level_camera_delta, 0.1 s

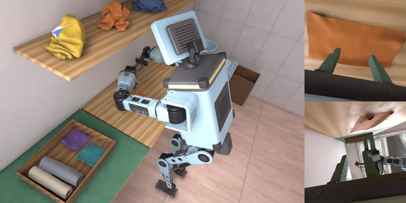R -19 1029 1431, -37 30 -88, 92 1 -39, 33. L -58 1078 1178, 1 100 -1, 67 0 74, 66. Base. Camera 1149, 7 69 72, 99 -10 0

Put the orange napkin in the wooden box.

R500500500500500500500 L500504500 B500500500
